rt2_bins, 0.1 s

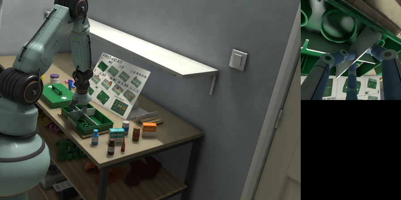R 361 239 52, 16 28 -94, -2 96 28, 20, tips 0 1 142, 23 15 148, -20 15 149. Base. Camera -380 -1092 779, 62 69 -38, 77 -63 14

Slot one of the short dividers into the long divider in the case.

0 128 128 124 128 128 128 222 128 125 129 128 128 128 128 128 128 128 128 128
